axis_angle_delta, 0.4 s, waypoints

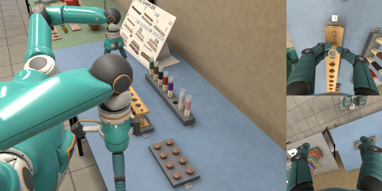R 328 -293 344, 0 0 -100, 0 100 0, 126, tips 0 -75 146, 12 74 147, -12 74 147. L 333 508 130, -1 -1 -100, 96 30 -2, 12, tips 0 15 145, 12 -13 146, -12 -15 146. Base. Camera 336 -743 856, 8 81 -58, 99 -11 -1

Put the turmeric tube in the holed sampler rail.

right position: 0.0 0.0 0.0
left position: 0.0 0.0 1.2; rotation: -0.22 0.94 -0.24 0.1; gripper: 2.1; thumb: 0.0 0.5 0.0; index: 0.0 -0.5 0.0; middle: 0.0 -0.5 0.0
base: 0.0 0.0 0.0
